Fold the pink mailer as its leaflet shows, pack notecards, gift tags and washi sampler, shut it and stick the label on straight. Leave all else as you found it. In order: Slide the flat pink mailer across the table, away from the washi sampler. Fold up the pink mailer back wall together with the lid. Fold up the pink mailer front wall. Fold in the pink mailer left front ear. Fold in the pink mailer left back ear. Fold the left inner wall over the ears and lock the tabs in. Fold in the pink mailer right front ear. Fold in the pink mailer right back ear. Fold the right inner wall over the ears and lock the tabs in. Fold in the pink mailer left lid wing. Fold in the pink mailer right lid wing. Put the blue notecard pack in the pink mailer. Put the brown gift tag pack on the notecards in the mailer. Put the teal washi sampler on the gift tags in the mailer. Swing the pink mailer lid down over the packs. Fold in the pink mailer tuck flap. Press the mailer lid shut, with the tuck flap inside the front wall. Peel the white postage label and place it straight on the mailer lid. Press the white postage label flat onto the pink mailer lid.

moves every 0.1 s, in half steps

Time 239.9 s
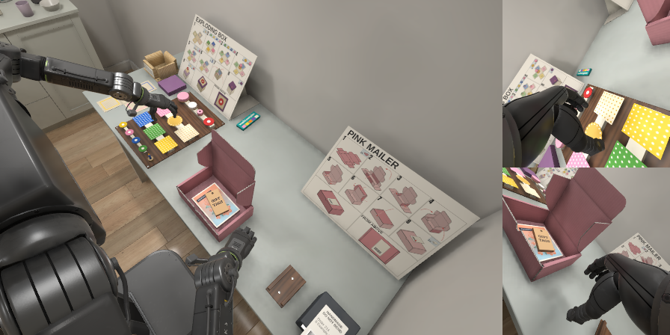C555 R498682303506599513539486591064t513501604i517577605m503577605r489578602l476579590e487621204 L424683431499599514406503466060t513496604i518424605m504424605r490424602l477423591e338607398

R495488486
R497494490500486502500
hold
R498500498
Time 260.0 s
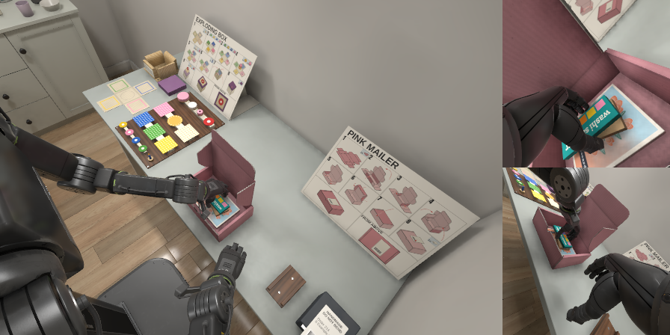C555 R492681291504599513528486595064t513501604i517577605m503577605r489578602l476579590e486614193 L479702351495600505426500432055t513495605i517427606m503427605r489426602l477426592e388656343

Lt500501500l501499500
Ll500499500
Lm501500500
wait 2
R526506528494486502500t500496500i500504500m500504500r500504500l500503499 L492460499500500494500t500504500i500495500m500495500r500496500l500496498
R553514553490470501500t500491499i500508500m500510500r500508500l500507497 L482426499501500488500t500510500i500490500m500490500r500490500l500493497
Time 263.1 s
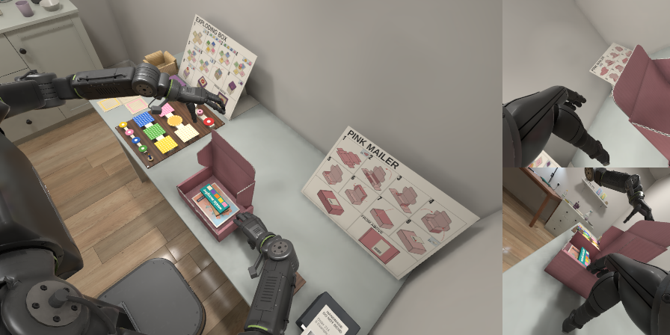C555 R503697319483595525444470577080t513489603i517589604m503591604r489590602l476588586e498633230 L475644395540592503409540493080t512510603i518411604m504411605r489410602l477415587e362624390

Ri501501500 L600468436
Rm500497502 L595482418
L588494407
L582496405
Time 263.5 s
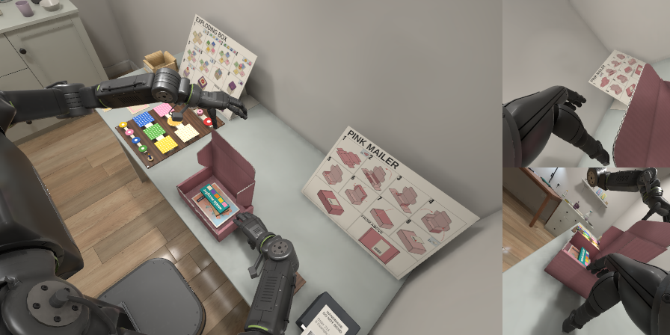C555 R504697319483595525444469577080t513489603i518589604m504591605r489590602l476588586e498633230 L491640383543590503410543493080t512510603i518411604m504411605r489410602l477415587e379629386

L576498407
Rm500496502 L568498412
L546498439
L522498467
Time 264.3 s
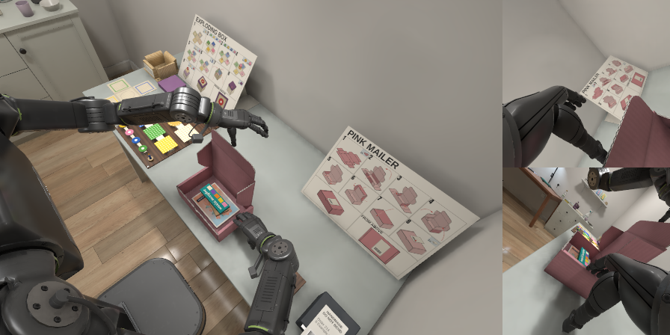C555 R503697319483595525444469577080t513489603i518589604m503591605r489590602l476588586e498633230 L505640368543590503410543493080t512510603i518411604m504411605r489410602l477415587e395634378

L481502485500498500500
Rm500495502 L451506459502494500500
L422514437502490500500
Rm499494502 L407526426500488500500
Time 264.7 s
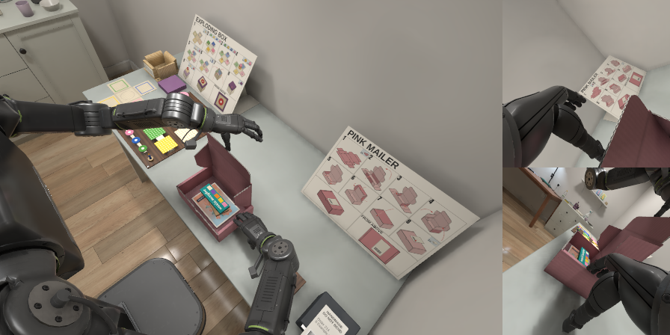C555 R504697319482595525444469577080t513489603i517589604m504591605r489590602l476588586e498633230 L499641363543590505410543491080t512510603i518411604m504411605r489410602l477415587e391638376

L403540424500486500500t501501500e430552459
L407552426498484500500e427552451
L410566430500484502500
L418578433498486502500t502504499
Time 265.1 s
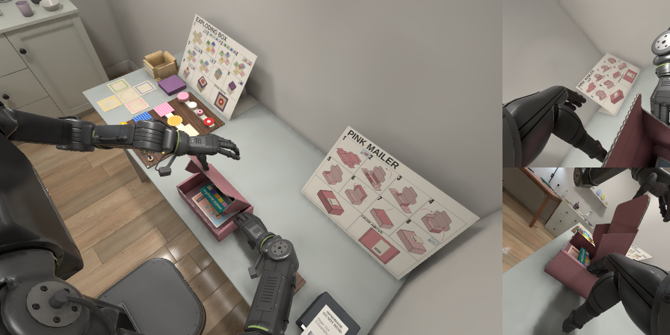C555 R503697319482595525444469577080t513489603i517589604m503590605r489590602l476588586e498633230 L483648350543590509412543483080t512508604i518411604m504411605r489410602l477415587e378646368

L426588439498490506500
Rm500494501 L437598446497492512500
L447606455495490520500t502504499
Rm500493502 L458612465492484530500
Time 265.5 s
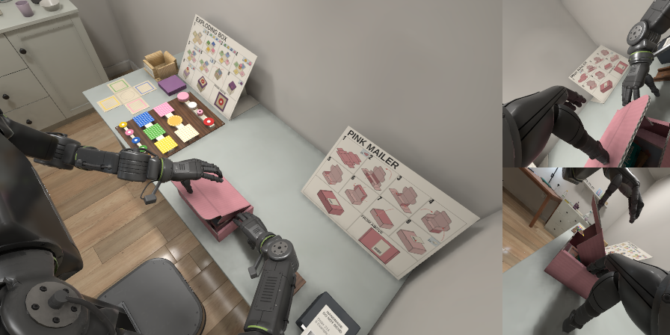C555 R503697319482595525444469577080t513489603i517589604m503590605r489590602l476588586e498633230 L472664341537592510410538477080t513510603i518411604m504411605r489410602l477415587e367652358

L469594476492484528500e492516461
L483558489
Rm501493502
hold
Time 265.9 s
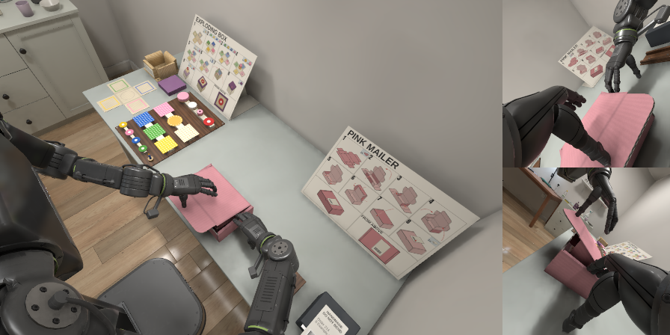C555 R503697319482595525444469577080t513489603i517589604m503591605r489590602l476588586e498633230 L469676338525596508408527470080t514512603i518411604m504411605r489410602l477415587e366654353

L498500500500500502500t500501500
hold
Lt499500500
hold
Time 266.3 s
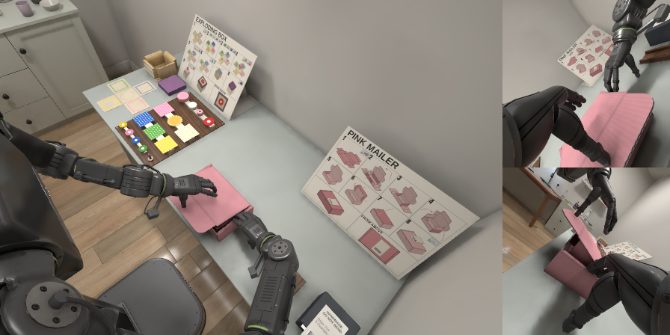C555 R503697319482595525444469577080t513489603i517589604m504590605r489590602l476588586e498633230 L469676337524597508408526470080t513512603i518411604m504411605r489410602l477414587e367654353

hold
R520482501486498493500 L494524498498494506500
R548460507479496487500 L490548495495488514500t499500500
R578452531477492484500m499493501 L490566495493486520500
R592460558481490485500m499502499 L492568495493490518500t500499500
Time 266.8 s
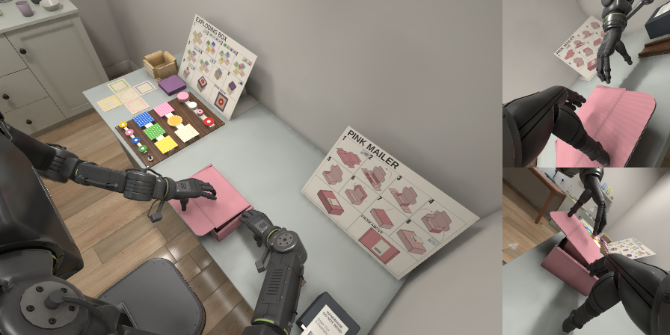C555 R510692320487598517441478578080t513489603i517589604m504584607r489590602l476588586e502630234 L468683337518598507408519465080t512511603i518411604m504411605r489410602l477414587e367656350

R579478587481490485500m499505498 L494560498495494514500
R551490607477494483500m500506499 L496550500497498508500
R506502619477496481500 L498540500500500498500
R466510622481500483500 L496532500505500486500
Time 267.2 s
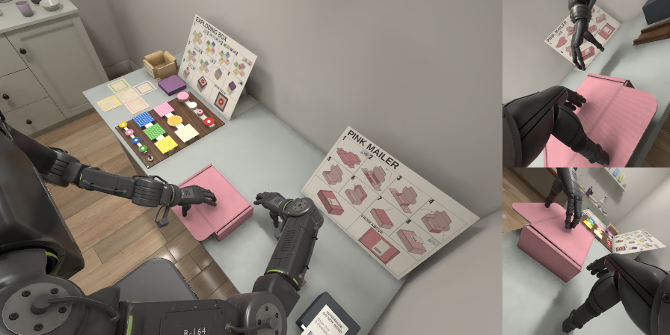C555 R521690336494600505437493577080t513489603i517589604m503589606r489590602l476588586e505627256 L467692337512599505408513462080t512511603i518411604m504411605r489410602l477414587e368656348

R431516614489500487500 L496526502510500475500
R411522603e468506586 L496524502514500467500
R404526590 L498524506517500461500t501497501
R409526576 L500524506517500461500t501496501e462502473
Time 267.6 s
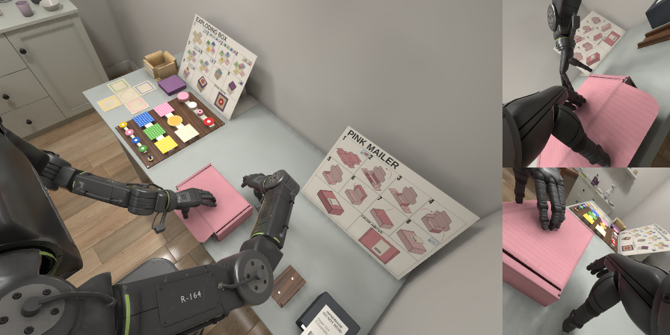C555 R508694353500600500436500577080t513489603i517589604m503590606r489590602l476588586e500627272 L467695337527596512412529463080t512513602i518411604m504410605r489410602l477414587e362657345

R416522557 L500520506512500471500
R430516536 L500514502t501496501
R453508519 Lm499500500
Lt501497501
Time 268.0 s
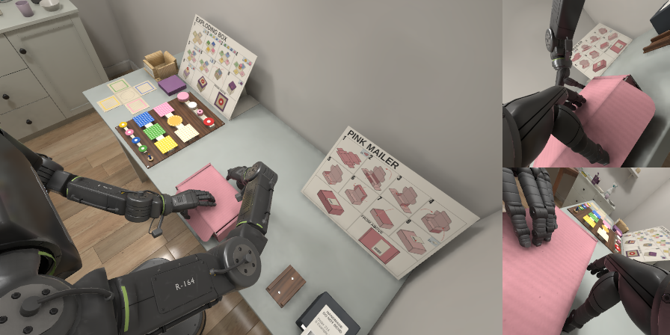C555 R496697361500600500436500577080t513489603i517589604m503590606r489590602l476588586e495630277 L467696338538591516416541465080t512510603i518411604m504410605r489410602l476413587e359657343

Lt502496501
hold
hold
hold
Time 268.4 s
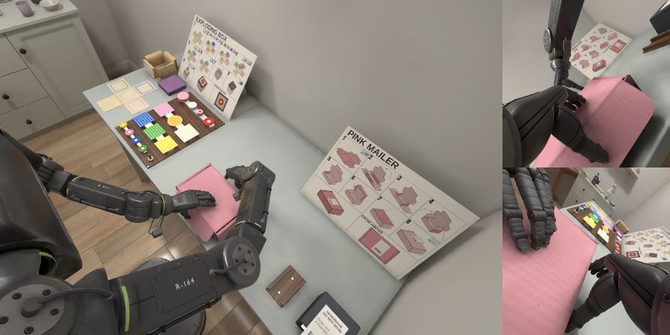C555 R495697361500600500436500577080t513489603i517589604m503590606r489590602l476588586e495630277 L467696338537591516415540465080t512509603i518411604m503410605r489410602l476413586e359657343

hold
R502500498 Lt503498500
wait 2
R502500500 Lm500502500
Lt503497501
hold
Lt503497501
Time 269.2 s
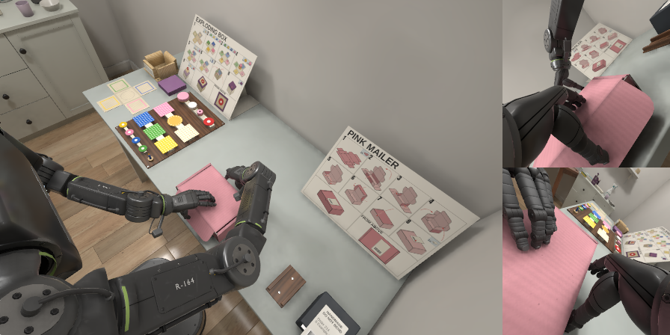C555 R495697361500600500436500577080t513489603i517589604m503590606r489590602l476588586e495630278 L467696338537591516415540465080t512510603i518411604m503410605r489410602l476413586e359657343

hold
Lm500502501
L496500498500500498500
L485484487498500504500t504497501
L475472476495500512500
L470468468491500521500m500499500
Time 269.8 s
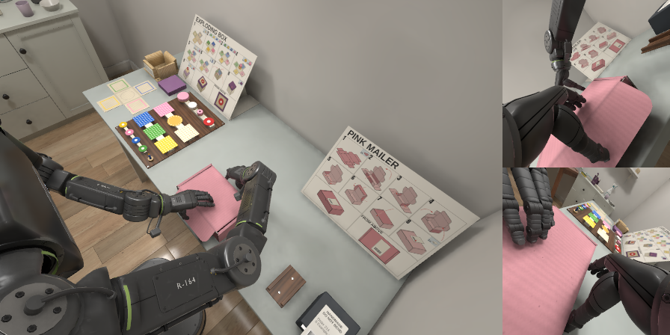C555 R495697362500600500436500577080t513489603i517589604m503590606r489590602l476588586e495630277 L466695336534593514414537464080t515508603i518411604m503412606r489410602l476413586e358656343

L466478464491500521500t501499500
L464496464495500514500
L470514472500500500500t499500500
L479528485505500486500t498502500
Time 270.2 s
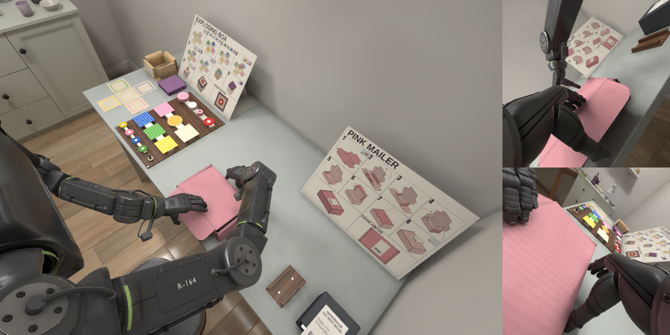C555 R495697361500600500436500577080t513489603i517589604m503590606r489590602l476588586e495630277 L460693331526596511412529463080t516507603i518411604m503409605r489410602l476413586e356656342

L494526498507500482500t497504500
L511518511507500482500
L523502521507500484500
L526492528507500480500m500501500
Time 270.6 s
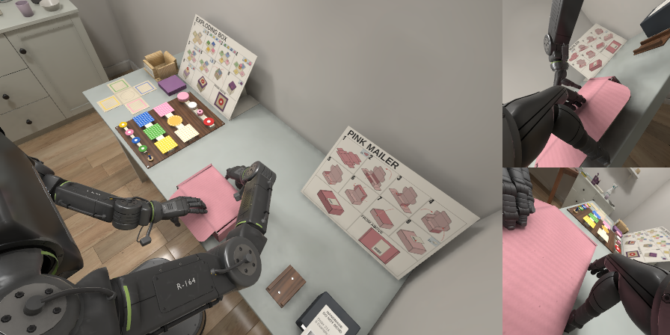C555 R495697361500600500436500577080t513489603i517589604m503590606r489590602l476588586e495630277 L461696332536592515415539465080t513511603i518411604m503410605r489410602l476413586e354656339

L526484528507500480500e509500511
L524478526507500484500
Ri501500500 L526472526505500490500
L526470526t498495502
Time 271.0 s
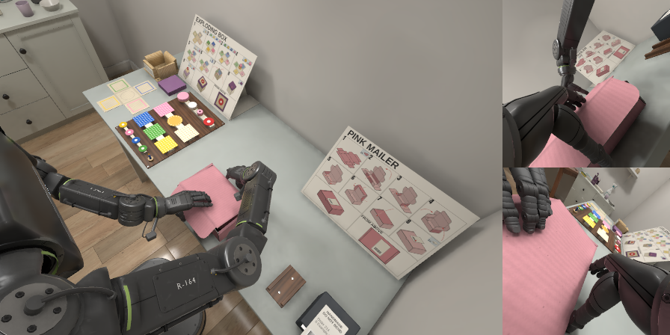C555 R496697362500600500436500577080t511489603i516589604m503590606r489590602l476588586e495630277 L466693336544588518419547466080t514516601i518411604m503411605r489410602l476413586e355656341

Ri503500500 L528468526500500502500t498492503
Rt503500500 L530468526497500510500t497490504
Rt504500500 L530470526495500516500t497488504
Ri504500500 L531476524493502518500t496487504
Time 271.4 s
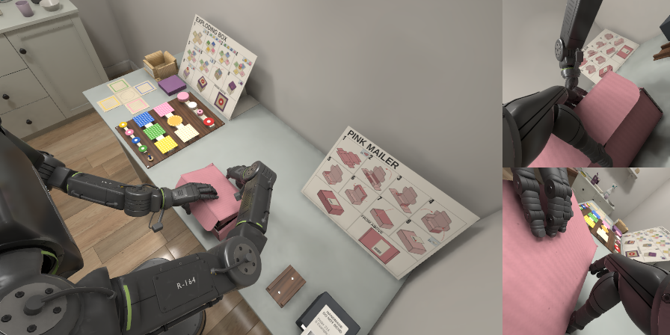C555 R496697362500600500437500577080t511489603i516589604m503590606r489590602l476588586e495630277 L470688340540590517417544465080t514515601i518410604m503410605r489410602l476413586e360656346

L531484522493502518500t497488504
Rt504501501i504501500 L529492522495502514500t497489503
Rt504501501i504501500 L521496517497500510500
L511498511498500506500i500503501
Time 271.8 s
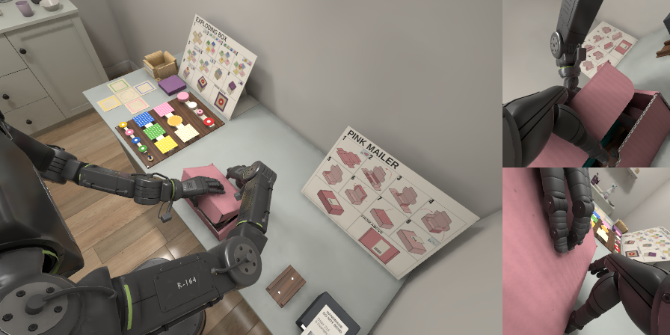C555 R496697362500600500437500577080t512489603i517588604m503590606r489590602l476588586e495630277 L475686344533593514414536464080t512508604i518410604m503410605r489410602l476413586e367656350

Ri504501500
Lt499496501
Rt503501500 Lt499498501
Rt503501500i502501500
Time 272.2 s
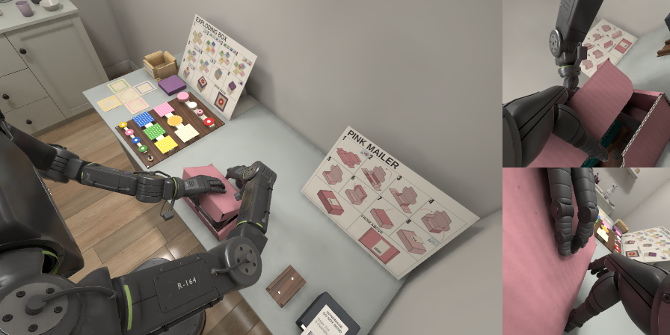C555 R496697362500600500437500577080t513490603i519589604m503590606r489590602l476588586e495630277 L475686344532594513413535464080t512507604i517411604m503411605r489410602l476413586e367655351

Lt499498500i501502501
L500502500t499498501
Rt502500500i501500500 L502508500500500504500t500499500
L506514500497500508500t499500500
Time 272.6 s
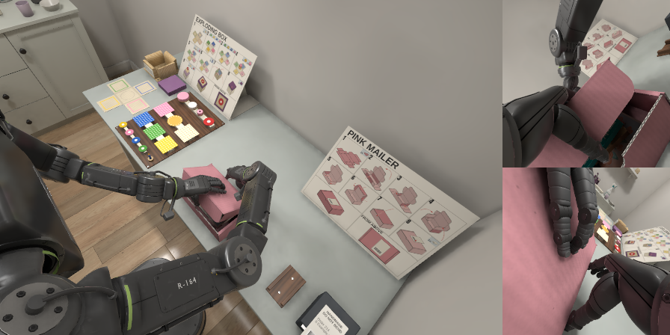C555 R496697362500600500437500577080t514490603i519589604m503590606r489590602l476588586e495630277 L475686344532594513413534464080t513508604i518411604m503411605r489410602l476413586e368655351

L506518500497500510500i500502500
Ri500501500 L506520498497500510500
Rt502501500 L506520498497500510500t499497501
L506520496495500510500
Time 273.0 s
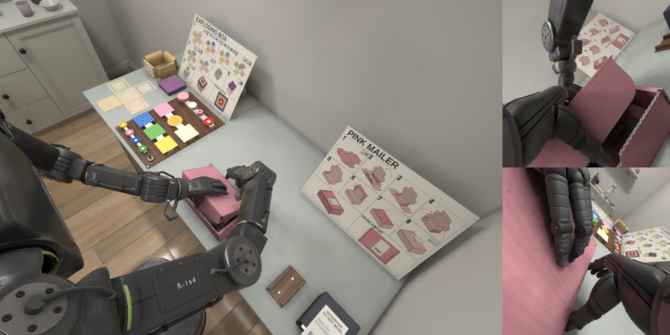C555 R495697362500600500436500577080t513490603i518589604m503590606r489590602l476588586e495630277 L476689345527595512412530463080t512513602i518409603m503410605r489410602l476413586e370656350

L502518496495502514500t500495502i500505502
Rt502502500 L500516494493502516500t500494502i500507502
Rt503502500 Lt500493502i500509503
Lt500493502i501512504m501503501
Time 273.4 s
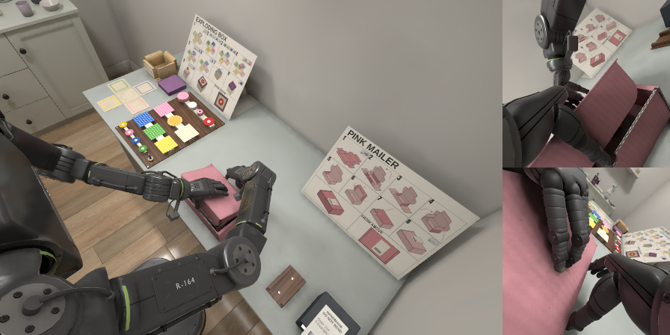C555 R495697361500600500436500577080t513492603i517589604m503590606r489590602l476588586e495630277 L476690344523597509411525463080t513512603i517407602m502408604r489410602l476413586e372655351

Rt502500501i501500500 Lt499493502i501514504m502504501
Rt501505502i500495501m500497500 Li501516505m502505502
Rt500514503i500491503m500494501 Li501517505
Rt501519503i500490503m500494501 Lt498493502
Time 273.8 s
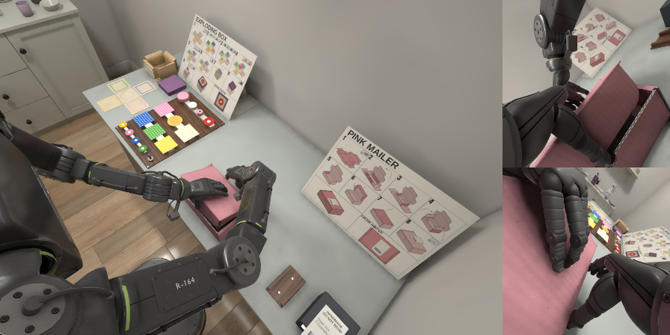C555 R495697362500600500436500577078t512495604i517586605m503587606r489590602l476588586e495630277 L476690344523597509411525463080t513512603i517409603m503408605r489410602l476413586e372656351

Rt501512503i501494502m500498501 Lt498492502i502516504m502505501
Rt501501501i501498501m500501500
R502500498t501492499i501503499m500503499 L498512498495502512500t498491502m502505501
R506496498t501490498i501504499m500503499 L496514494493502520500m502505501
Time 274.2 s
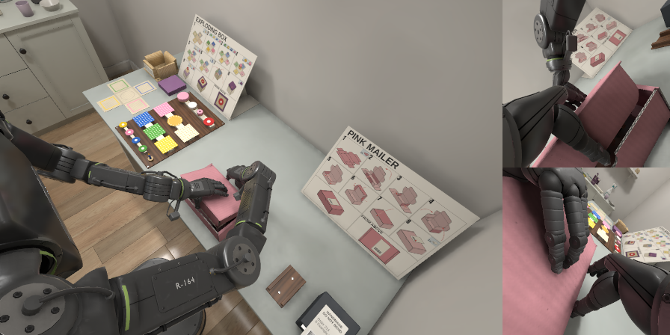C555 R495697362500600500437500577067t512504607i516583606m503586606r489590602l476588586e495630278 L476690344523597509411525462080t513510603i517409603m503409605r489410602l476413586e372656351

R512492499t501490498i501504499m500503499 L495516492490502527500t498492502i502515504e529494514
R514490501t500492499i501504499 L493516488488502531500t498492502i502516504m502506502e533494514
R516490503t500495499 L491516487488502531500m502508502e533494512
R516490503t500494498i500503499m500502500 L491514485488502529500
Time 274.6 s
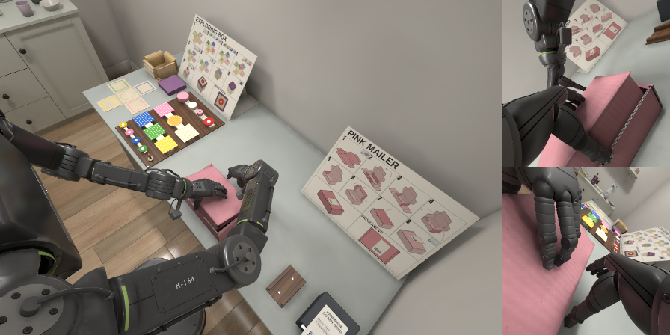C555 R497696362500600500436500577080t512493604i517587605m503588605r489590602l476588586e495629278 L475691343512599505409514461080t514510603i517409603m503406604r489410602l476413586e375655352

R512492501t500496499 L491514485490504525500m503511502
L493510488493504520500t497491502
Lm502510502
R498496498 Lt499499500
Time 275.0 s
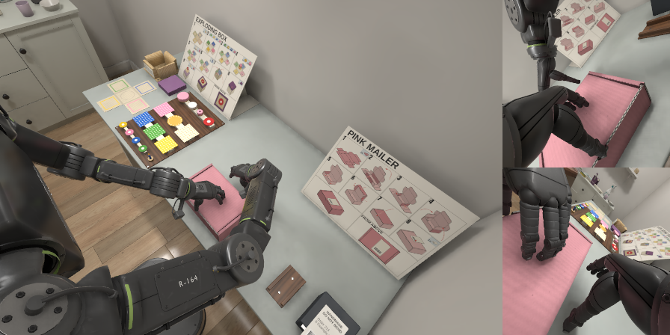C555 R499695362500600500436500577080t512490603i517589604m503590605r489590602l476588586e496629278 L474693341503600501408503462071t511502605i519423607m505414606r489410602l476413586e378655353

Lt501507499m500504501
L498500500500500500500t501509498i499494499m499503500
Lt501507498i499489498m499502500
Li499488497m499501500
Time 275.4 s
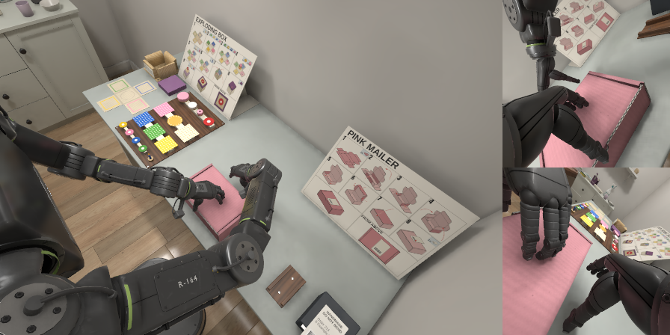C555 R499695362500600500436500577080t512489603i517589604m503590605r489590602l476588586e496628278 L474692341502600501408503462079t512509604i519419606m505416606r489410602l476413586e378655353

Li499492498m499499500
Lm498498500
Lm498497500
Lm498496499
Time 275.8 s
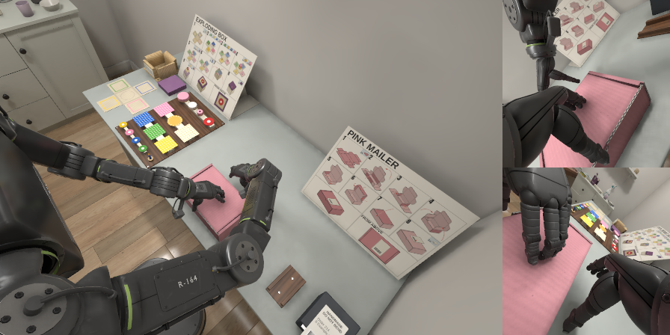C555 R499695362500600500436500577080t512489603i517589604m503590605r489590602l476588586e496628278 L474692341502600501408503462080t512510603i518411604m504414606r489410602l476413586e378655353

L498500498m499496500
R496500498 L498500496m499496499
L496502494498500502500m500498500
Lm501499500
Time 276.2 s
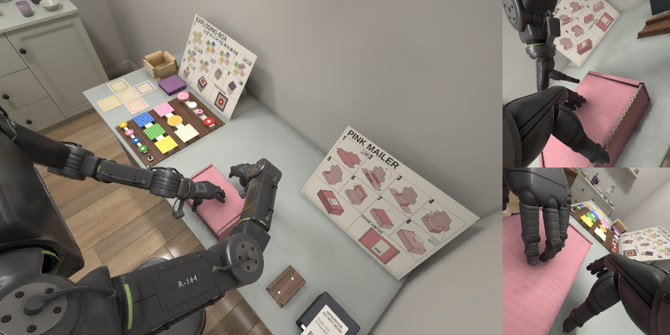C555 R499695362500600500436500577080t512489603i517589604m503590605r489590602l476588586e496629278 L474693341502600501408502462080t512510603i518411604m502410605r489410602l476413586e378655352

hold
R498498498
Lm502502500
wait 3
Lm501502501
R496498498 Lm501503501
hold
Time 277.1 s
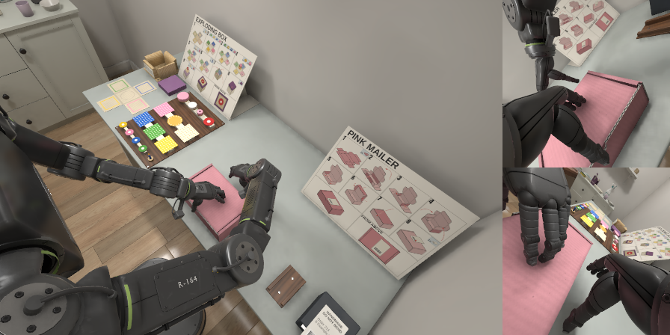C555 R499695362500600500436500577080t512489603i517589604m503590605r489590602l476588586e496629278 L474693341502600501408502462080t512510603i518411604m503409605r489410602l476413586e378655352

hold
R498498498
hold
Lm501503501
R498498498 Lm501504501
hold
hold
hold
hold
Lm501504501
hold
hold
hold
Lm501504501
hold
hold
Lm501505501
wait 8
Lm500504500
hold
hold
Lm500503501
hold
hold
Lm500502501
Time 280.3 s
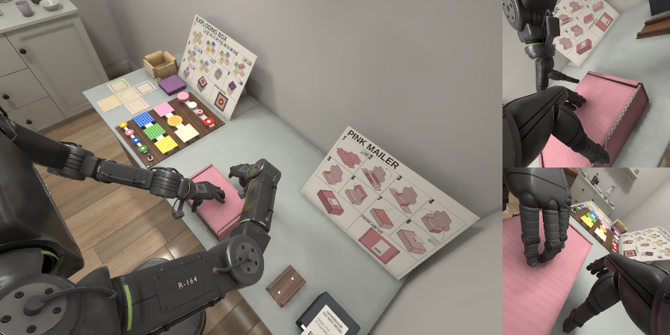C555 R498695362500600500436500577080t512489603i517589604m503590605r489590602l476588586e496629278 L474693341502600501408502462080t512510603i518411604m504411605r489410602l476413586e378655352

hold
R508488493t500505501i500496501m500495500r500495500l500497502 L498494500t500498501i500502501m500504501r500502500l500501500
R534460476t500511501i500490501m500490500r500490500l500493504 L498478500
R559434458t500513501i500490501m500489500r500488500l501491504 L496460504500502500500m500505501
R576420439i500488500m500489500r500489500l501490504 L489444511500506498500m500500499l500498499
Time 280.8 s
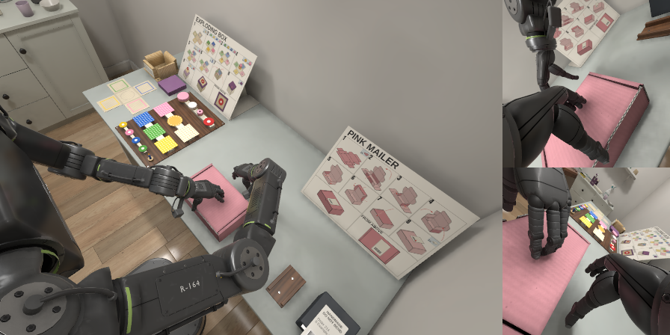C555 R503690359500600500436500577071t512497604i517580605m503581605r489581602l476582589e499627274 L473690341502600500408502462080t512509604i518413605m504415606r489412602l477416588e378654353

R581426429500504500500i500496500m500495500r500495500l500493503 L481442523502514496500m500498499
R577444421502512502500i500496500m500495500r500495500 L467450540502522494500m500497499
R567464422504520502500t500502498i500497500m500496500l500498501 L461460552503530492500
R550478431506532504500t500503501i500493500m500495500 L454470559501534492500
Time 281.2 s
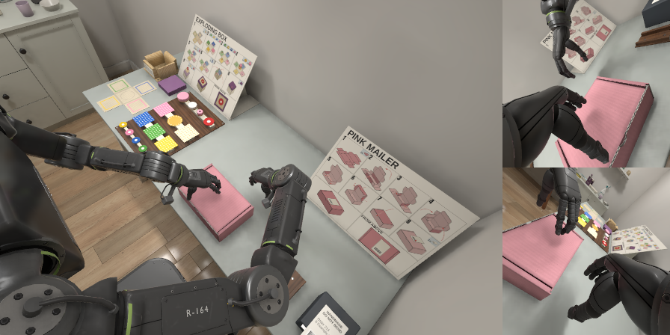C555 R516680347500600502441499581058t512504605i517574605m503574605r489574602l477575592e506623261 L469681346505600501404505472080t512508604i518413605m504413605r489412602l477414587e373651361

R538488444506540504500t500501500i501500500m500499500e513496421 L454476563501534492500
R527492454508544506500t500507500i500498500m500498500e507498424 L456480561500534494500
R523496457510544505500t501520497i500493499m500496499e503498428 L460482562500534496500
R519496459512544505500t500497500i500501500m500501500 L464484562500536498500
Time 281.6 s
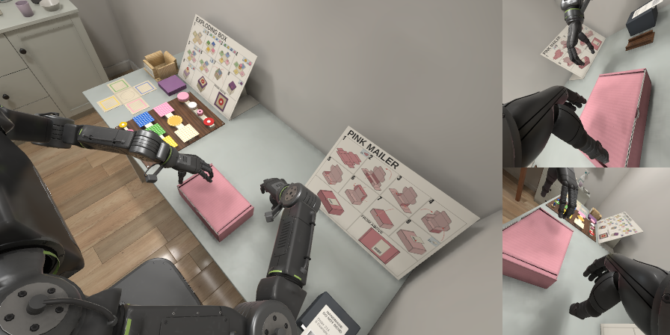C555 R522678339498600506462494592046t513512605i518570605m503571605r489573602l477575592e508623248 L462678357509600501401509492080t512508604i518413605m504413605r489412602l477414587e362643373

R517496461512546503500t500496500i500501500m500501500r500499500l500499500 L468486562500536500500
R515496461512546503500t500489500i500505500m500503500l499500500 L472488562500536502500
R515496459512546503500l499500500 L476488561500534502500
R517498457512544501500l500501500 L480490561500534502500
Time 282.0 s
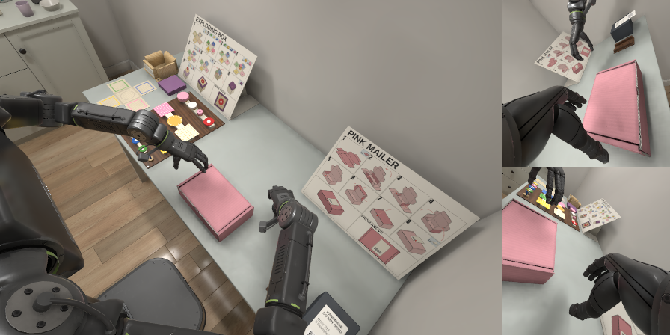C555 R526677333499599513488487598052t513507604i518572605m503572605r489572602l476574592e507622235 L457676367508600499401508513080t512508604i518413605m504413605r489412602l477414587e357632383

R519498451514544501500 L485492553500530502500
R522498439514544499500r500501500 L490494533500520502500
R525498427516544499500
R528498414516544497500
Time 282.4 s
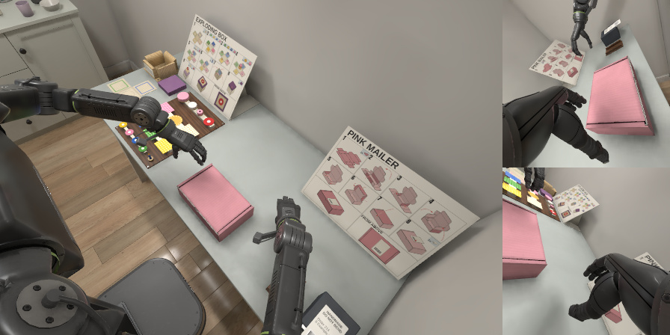C555 R530677324503598521513479597053t513506604i517572605m503573605r489573602l477575592e505621223 L456675374507600498404507527080t512508604i518413605m504413605r489412602l477414587e357626387

R528500404516542497500
R527500393516542495500
R523500387516542493500 L498500500
R520500381517542491500
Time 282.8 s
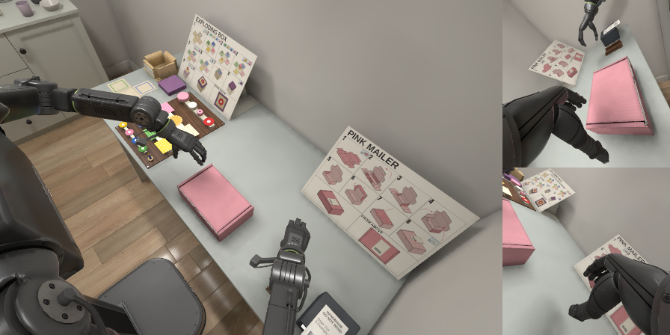C555 R535677307512595528536469588053t513506604i517572605m503573605r489573602l477575592e498619208 L455675374507600498404507527080t512508604i518413605m504413605r489412602l477414587e357626387

R516502375517540491500
R512502369517538491500
R511502362515536489500
R507504360513534489500
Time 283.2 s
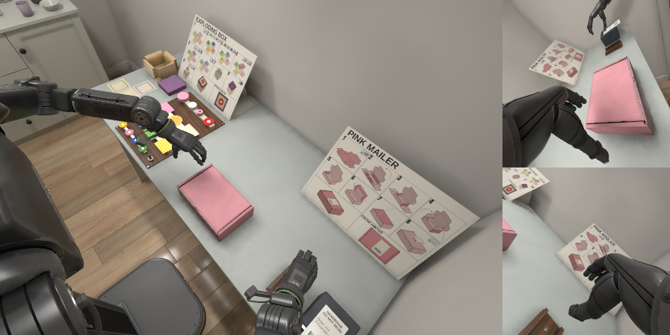C555 R538677286522591535552459575053t513506604i517572605m503573605r489573602l477575592e482620193 L455675374507600498404507527080t512508604i518413605m504413605r489412602l477414587e357626387

R505504358509532489500
R501504358509528489500
R497504358507522488500
R495504359507518488500
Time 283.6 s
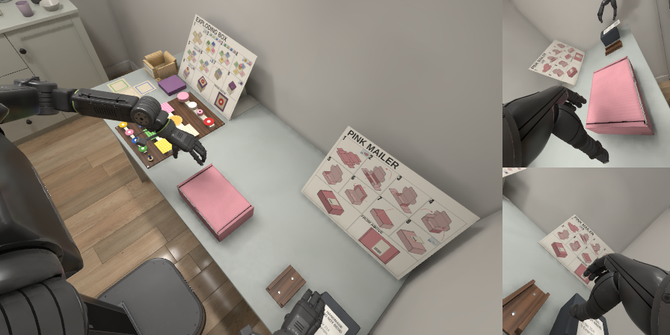C555 R539677264533587536560451563053t513506604i517572605m503573605r489573602l477575592e464621184 L455675374507600498404507527080t512508604i518413605m504413605r489412602l477414587e357626387

R493504359507514490500
R491504359507512490500
R490504375506508492500
R491504417
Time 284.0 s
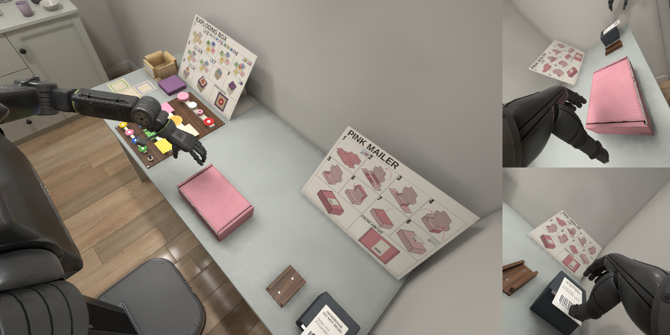C555 R539677241540584538561445557053t513506604i517572605m503573605r489573602l477575592e454615178 L455675374507600498404507527080t512508604i518413605m504413605r489412602l477414587e357626387

R495502458
hold
hold
hold
